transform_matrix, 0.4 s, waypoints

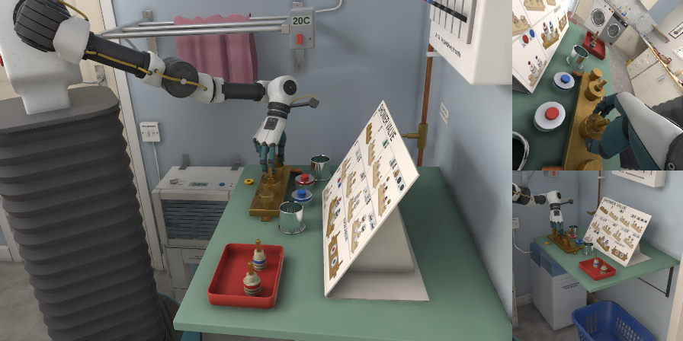R 518 -285 61, 0 0 -100, -81 -59 0, 44, tips 15 17 124, 24 76 125, 6 76 125, -10 42 56, -22 41 51. Base. Camera 10 -1321 592, 36 83 -43, 90 -42 -7
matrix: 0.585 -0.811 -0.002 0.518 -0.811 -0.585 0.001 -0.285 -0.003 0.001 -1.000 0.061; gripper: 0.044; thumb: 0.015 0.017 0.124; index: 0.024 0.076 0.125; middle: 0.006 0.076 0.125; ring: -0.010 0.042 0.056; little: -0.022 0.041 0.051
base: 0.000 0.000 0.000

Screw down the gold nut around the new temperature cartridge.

matrix: 0.754 -0.657 0.000 0.518 -0.657 -0.754 -0.001 -0.286 0.001 0.001 -1.000 0.061; gripper: 0.051; thumb: 0.015 0.012 0.124; index: 0.024 0.080 0.125; middle: 0.006 0.080 0.125; little: -0.021 0.041 0.050
